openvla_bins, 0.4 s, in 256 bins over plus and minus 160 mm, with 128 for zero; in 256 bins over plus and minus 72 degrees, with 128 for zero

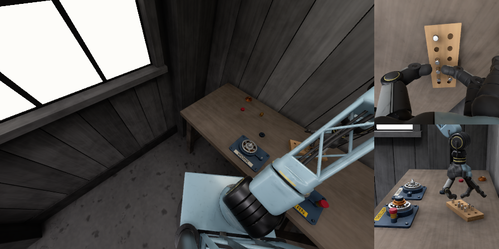R 817 155 821, -1 59 81, 46 -72 52, 19, tips 0 -22 158, 30 124 157, 0 20 160, -30 123 158. Base. Camera 1689, 0 -58 -81

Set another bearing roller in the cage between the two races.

130 132 133 127 128 128 32 128 128 128 128 128 128 128 128 128 128 129 127 128 128 128
